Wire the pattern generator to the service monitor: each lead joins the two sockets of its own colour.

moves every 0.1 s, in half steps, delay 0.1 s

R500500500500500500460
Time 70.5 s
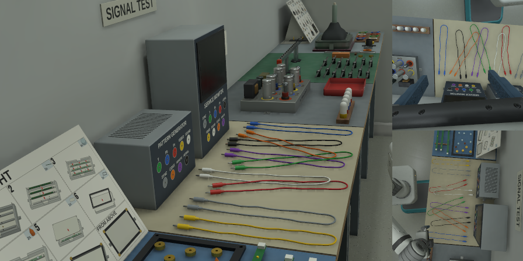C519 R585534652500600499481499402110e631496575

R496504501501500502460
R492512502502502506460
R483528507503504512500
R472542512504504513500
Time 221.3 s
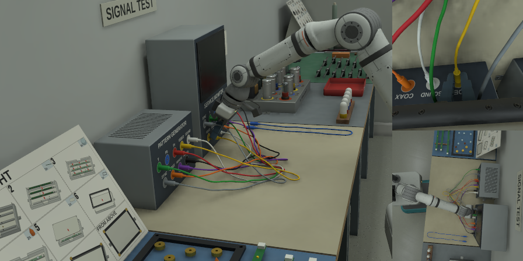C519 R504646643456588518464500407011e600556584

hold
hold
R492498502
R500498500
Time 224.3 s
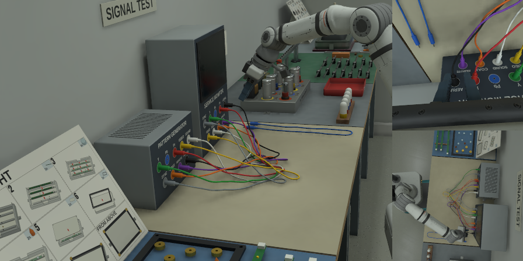C519 R532626680454587518463500407023e613555596

R521582546
R514586536502500499500
R510576528
R507556517
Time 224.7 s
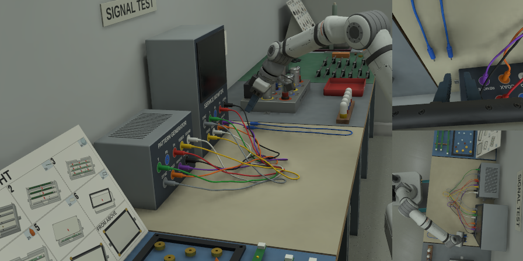C519 R537642690453587518463500407023e612561605

R505536511
R503514503
hold
hold
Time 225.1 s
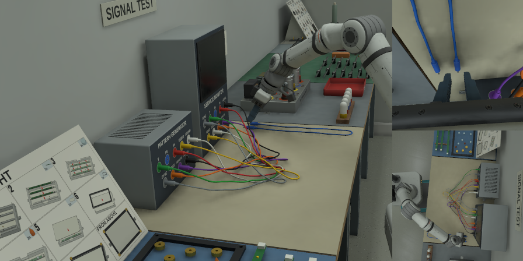C519 R538650693453587519463500407023e611564608

hold
R498504501
R498512501
R498524501
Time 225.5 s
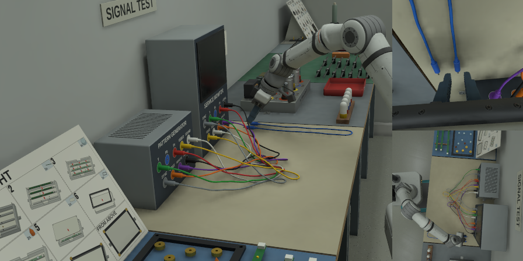C519 R538651693454587519463500407023e611564608

R500530500
R500526500
R500518500
hold
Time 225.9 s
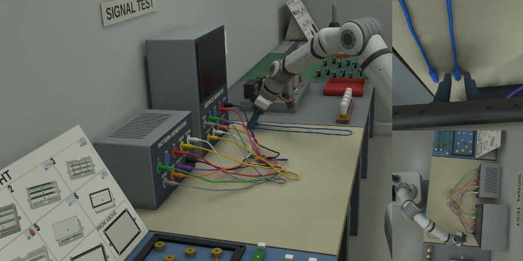C519 R538656693454587519463500407023e610566610

hold
hold
R500500500500500500477
hold
hold
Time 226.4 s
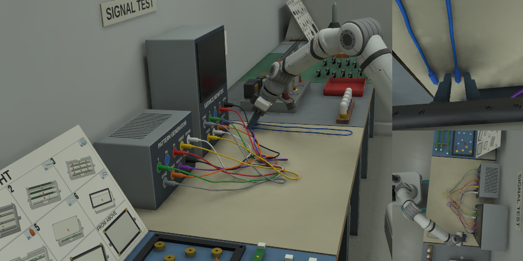C519 R538657693454587519463500407020e609566610

hold
hold
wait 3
R500490500
R499476498
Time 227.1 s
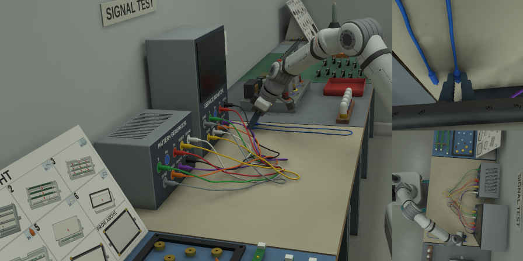C519 R538657693454587519463500407011e609566610

R499454496
R498434494
R495414491
R492402486501498502500
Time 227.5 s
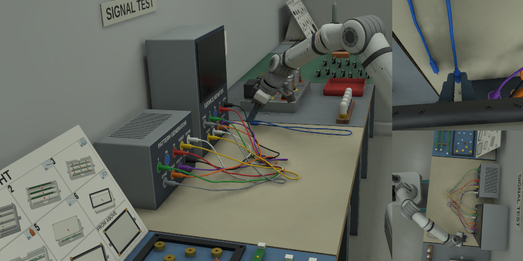C519 R538649692454587519463500407011e611563607

R485410475
R480426466500498500500
R470450450500498500500
R462466436
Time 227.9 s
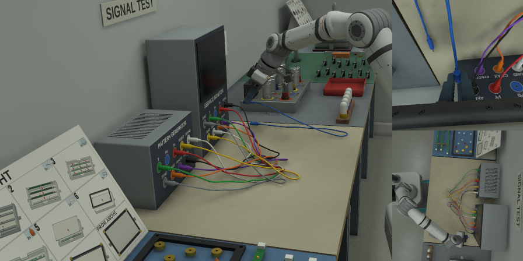C519 R535630688453586519464500407011e613558601

R453486422500498500500
R449498412498498501500
R450506416499498502500
R457512427501498502500
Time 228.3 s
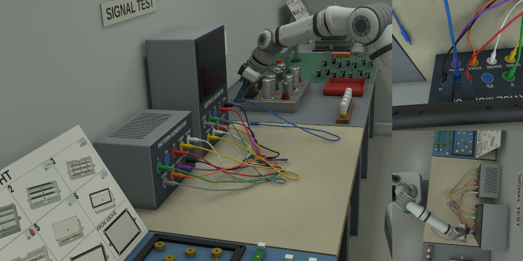C519 R525626672452586518465500406011e612554592

R466522445500498500500
R473530464
R479526485
R482516497
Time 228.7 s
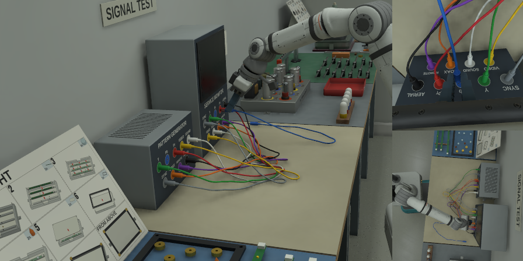C519 R518630660452586518466500406011e610553587

R488506501
hold
hold
hold
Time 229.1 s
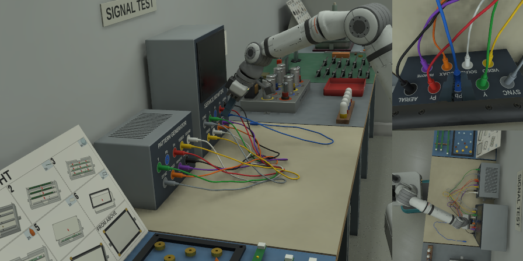C519 R515633659452586517466500406011e608554588

hold
R497498503
R493498506
R489500505
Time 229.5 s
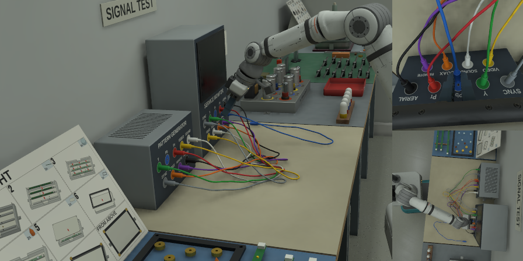C519 R515632660452586517466500406011e608554588

R487500506
R485500506
R483500507
R483498507
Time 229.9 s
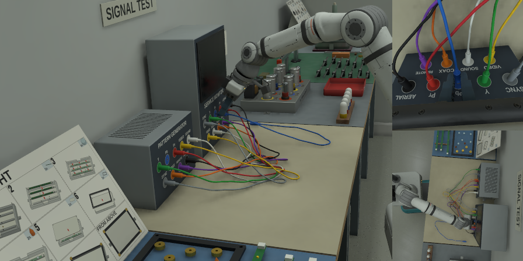C519 R512633661452586517466500406011e606556589

R479498508
R479498508
R477500508
R479500508
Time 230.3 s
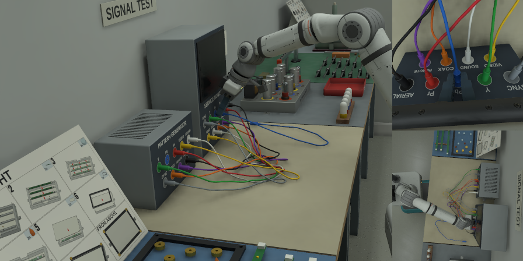C519 R510632662454587517466500406011e604557591

hold
R494500502
R502500499
hold
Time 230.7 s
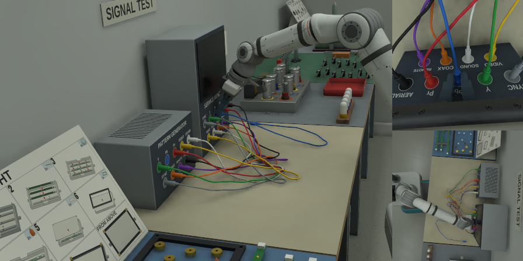C519 R510633662453586517466500406011e603557591

R502498499
hold
hold
R502498499500500500512
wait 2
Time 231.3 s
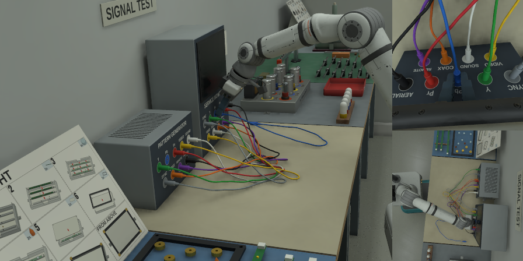C519 R510633662452586517466500406016e604557590

hold
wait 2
R506492498
R514482498
R528472511
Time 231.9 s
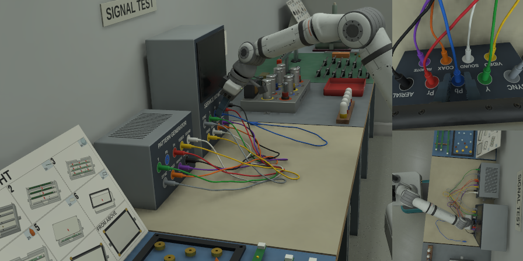C519 R511632661452586517466500406023e605556590

R539470529
R550478555
R558490575
R562500591
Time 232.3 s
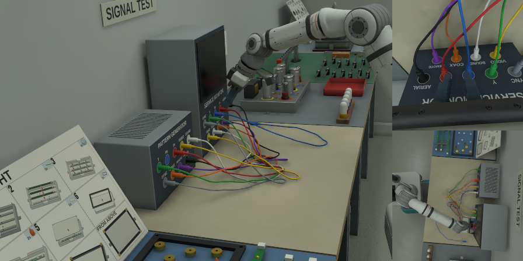C519 R518626667452586518466500406023e609555591

R562504595
R558518590
R553538581499502498500
R546562568
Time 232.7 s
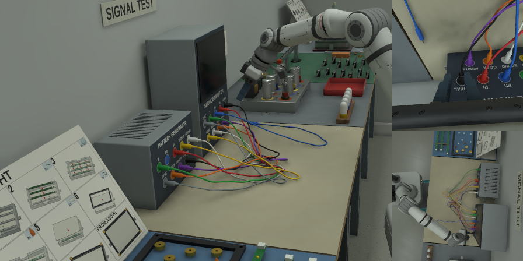C519 R531628687452586517466500406023e611559601

R539580560
R532582547
R527570538
R518546526
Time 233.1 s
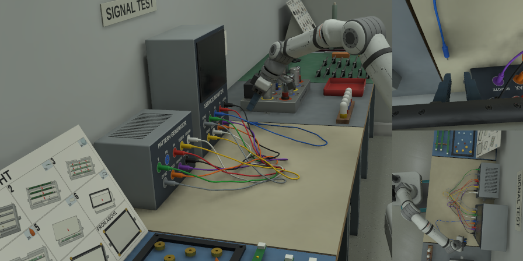C519 R540643699453586517465499406023e612566611

R511528516
R504512505
R502504501
hold
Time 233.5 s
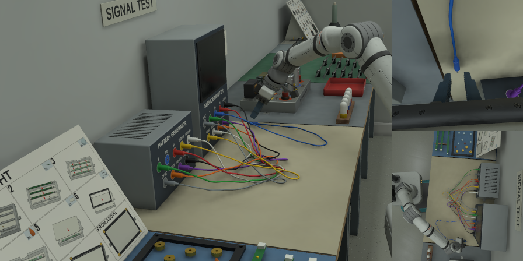C519 R542650703453586517465500406023e612569615

hold
R498504501
R498512501
R500524500
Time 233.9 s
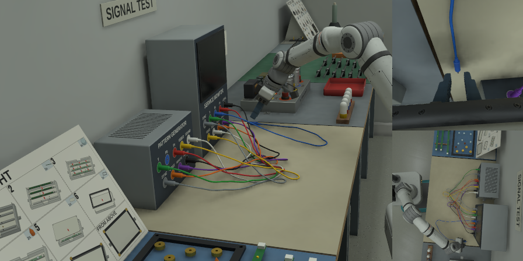C519 R542651703453586517465500406023e612569615

R499530498
R500528500
R500520500
hold
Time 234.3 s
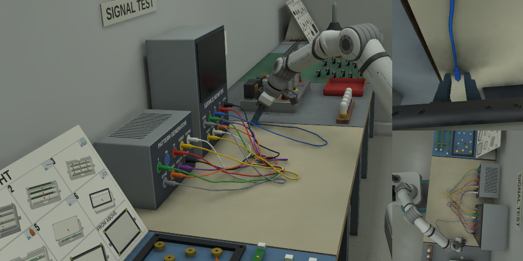C519 R542657703453586517465500406023e611571616

hold
R500498500500500500477
hold
hold
hold
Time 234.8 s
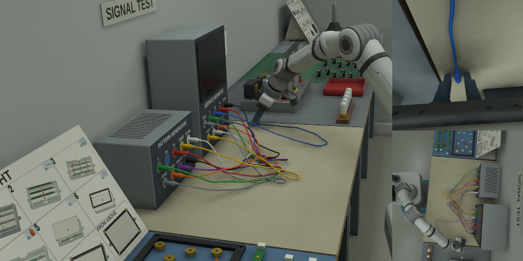C519 R542657703453586517465500406021e611571617

hold
hold
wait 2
R500490500
R499476498
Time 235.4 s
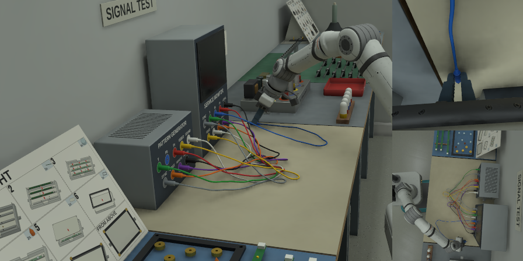C519 R542657703453586517465500406011e611571617

R495452491
R493432481
R486416464
R480408451
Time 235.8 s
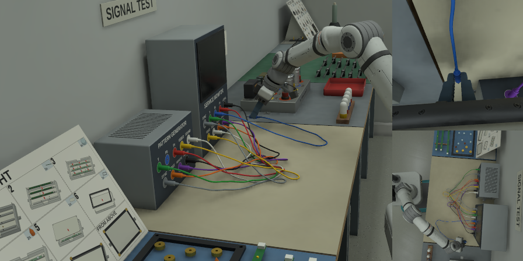C519 R541648701453586517465500406011e612568613

R475412439
R471424431
R465446418
R460468407
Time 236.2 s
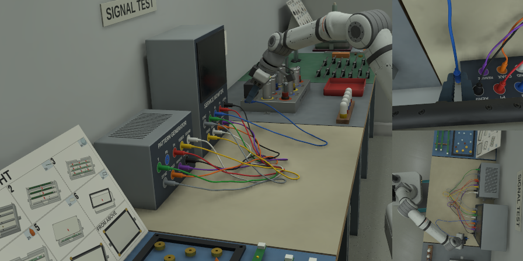C519 R536630689453586518465500406011e613559602

R456486400
R455496398
R455500396
R456500394
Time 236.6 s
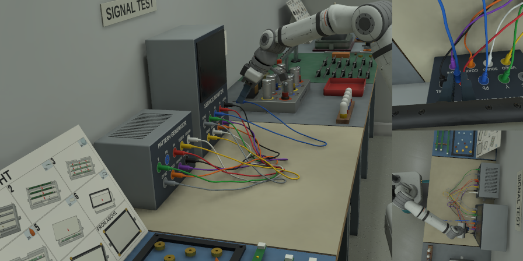C519 R527626669453586518465500406011e614552589

R456500394
R455500396501500502500
R455500396
R456500394
